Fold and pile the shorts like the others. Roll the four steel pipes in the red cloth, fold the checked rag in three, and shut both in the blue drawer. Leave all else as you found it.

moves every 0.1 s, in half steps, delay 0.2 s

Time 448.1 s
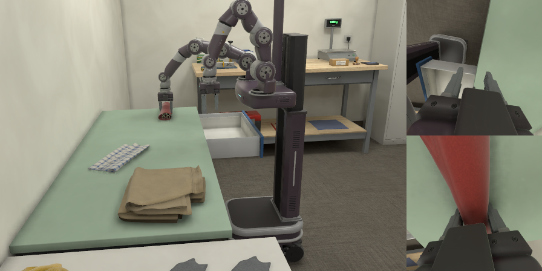C518 R439647808500600500400500494056e490543798 L507608681500600499400500493051e544493686

R503498501500500500493
hold
hold
R502500499500500500490
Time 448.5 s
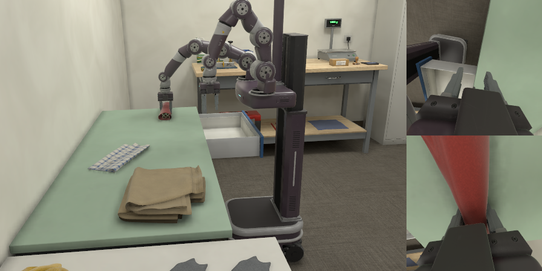C518 R439647808500600500400500493049e490543798 L507608681500600499400500493051e544493686

R502500499500500500490
R502502499501500502490
hold
R502502499500500500500
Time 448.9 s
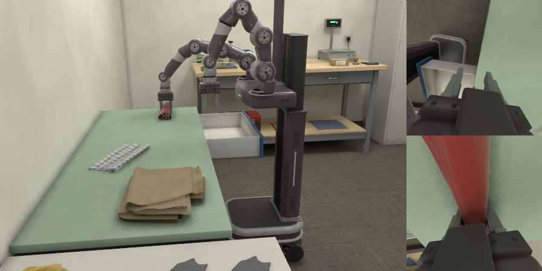C518 R439647808501600500400501493048e490543798 L507608681500600499400500493051e544493686

hold
hold
hold
hold
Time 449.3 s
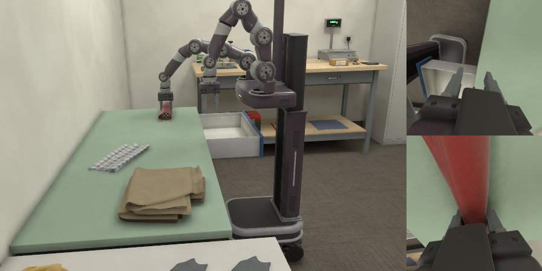C518 R439647808500600500400500494048e490543798 L507608681500600499400500493051e544493686

hold
R502500499
R502498499
R502496499
R502492499
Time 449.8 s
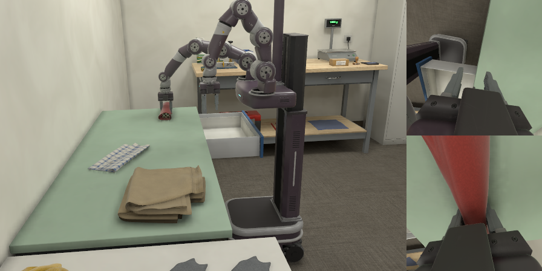C518 R439647808500600500400500494048e490543798 L507608681500600499400500493051e544493686

R503488501
R504486500
R504486500500500500490
R504484500
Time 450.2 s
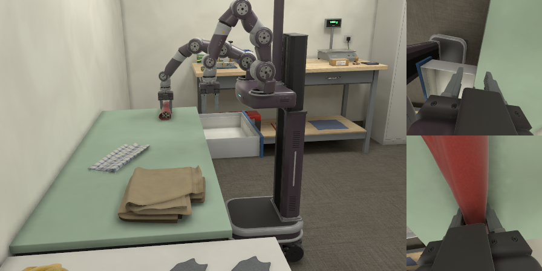C518 R439645808500600500400500494046e490541798 L507608681500600499400500493051e544493686

R504482500
R504484500500500500490
R504484500500500500490
R504486500500500500490
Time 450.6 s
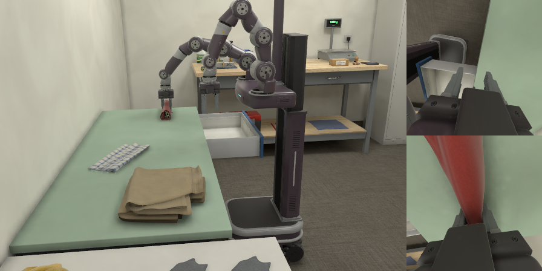C518 R440642808500600500400500494036e491539798 L507608681500600499400500493051e544493686

R504486498500500500490
R502486499500500500490
R502488499500500500490
R503490501500500500490
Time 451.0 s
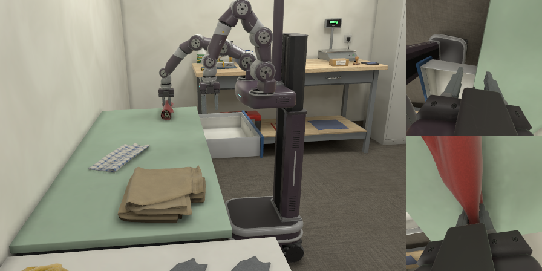C518 R441640808500600500400500493024e492537798 L507608681500600499400500493051e544493686

hold
R502492499
hold
hold
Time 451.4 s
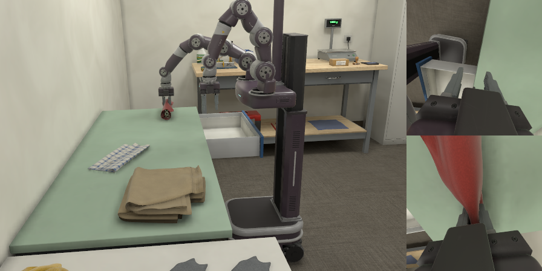C518 R441639808501600500400501493024e492536798 L507608681500600499400500493051e544493686

hold
hold
R504494498
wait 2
R504496498
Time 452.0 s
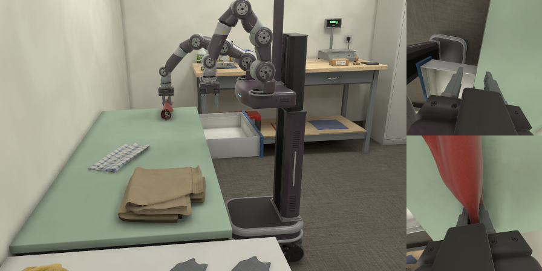C518 R441639808501600500400501493024e492536798 L507608681500600499400500493051e544493686

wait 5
R502494499
R504490500
R509488500500502500500
R512486501500504500500
R513484502500504500500
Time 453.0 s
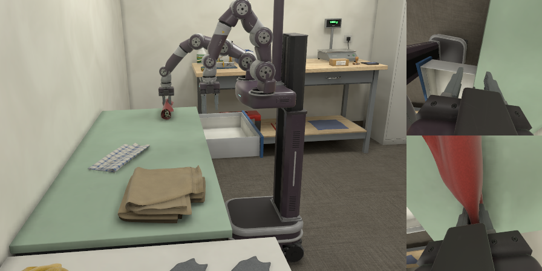C518 R441638808501600500400501493024e492535798 L507608681500600499400500493051e544493686

R514484502500504500500
R516484501500506500500
R517484502500506500500
R517486502500506500500
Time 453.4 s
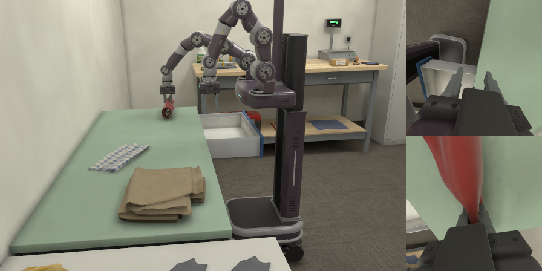C518 R443636808500600500400500496024e494532798 L507608681500600499400500493051e544493686

R519490501500506500500
R520492503500506500500
R522494504500508500500
R524494503500510500500
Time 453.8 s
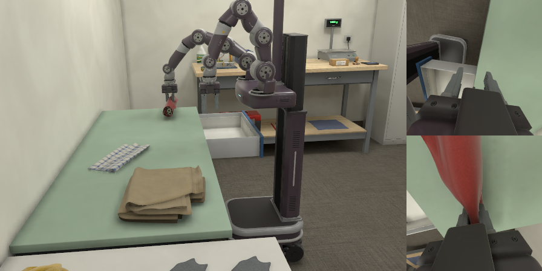C518 R447634809500600500400500501024e496529798 L507608681500600499400500493051e544493686

R527494504500512500500
R530494505500514500500
R532496506500516500500
R533494507500518500500
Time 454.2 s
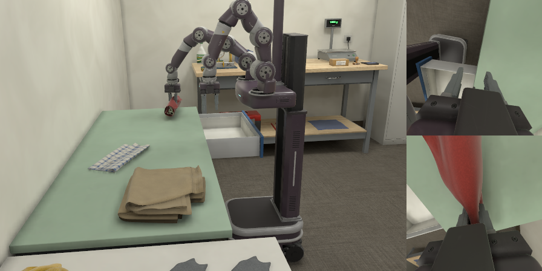C518 R451634810500600501400500508024e498526799 L507608681500600499400500493051e544493686

R535494507499518498500
R535494507499518498500
R538496507500520500500
R540496508500522500500
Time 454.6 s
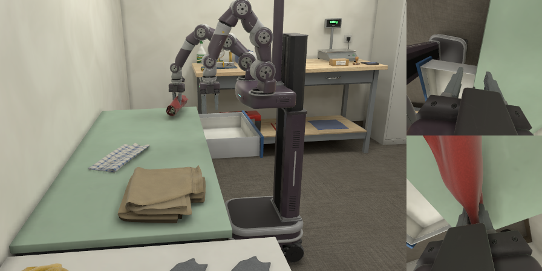C518 R458634811500600500402500521023e500522800 L507608681500600499400500493051e544493686

R540496508500522500500
R539494506500520500500
R540494508500520500500
R540496508500522500500
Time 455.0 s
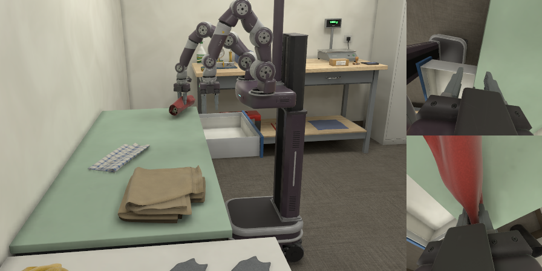C518 R466634813500600500407500536023e504519802 L507608681500600499400500493051e544493686

R540496508499522498500
R538496507500520500500
R538494507500518500500
R538494507500518500500
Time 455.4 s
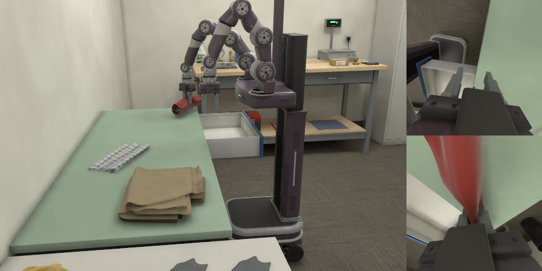C518 R475634815500600500414500550023e507516804 L507608681500600499400500493051e544493686

R537496506500518500500
R533496507500518500500
R533496507500516500500
R538496507500516500500
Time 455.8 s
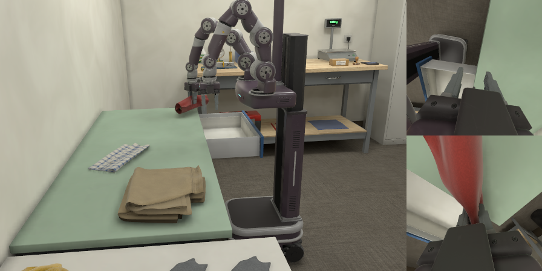C518 R482634816500600500421500562023e510514805 L507608681500600499400500493051e544493686

R539498506500518500500
R538498507500520500500
R540498508500522500500
R540498508500520500500
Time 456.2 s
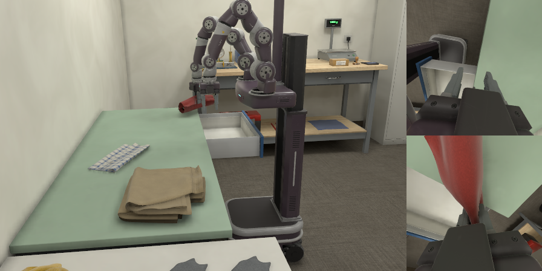C518 R490634818500600500430500571023e514512807 L507608681500600499400500493051e544493686

R540498508500520500500
R542498507500522500500
R543498509500522500500
R542500507500522500500
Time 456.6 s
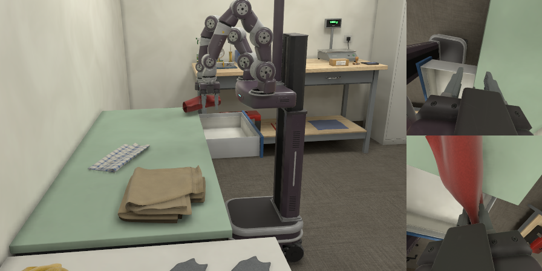C518 R498634820500600500442500581023e517511810 L507608681500600499400500493051e544493686

R542500507499522498500
R540498508500520500500
R539500509500520500500
R538500507500520500500
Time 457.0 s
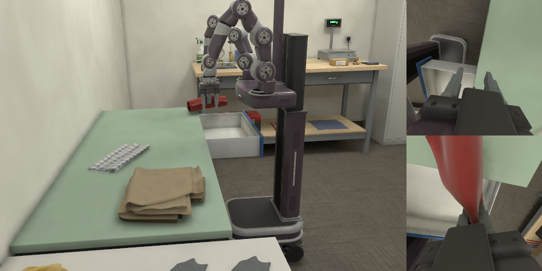C518 R507635822500600500456500590023e520510813 L507608681500600499400500493051e544493686

R536498508500518500500
R535498507500516500500e505498522 Le502500499
R534500505500516500500e500498525 Le502500499
R530500505500516500500
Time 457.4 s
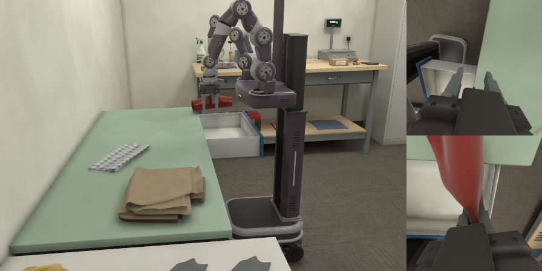C518 R514636824500600500469500595023e524510816 L507608681500600499400500493051e544493686

R527500504500514500500
R527498504500512500500
R524498503500512500500
R519498501500510500500
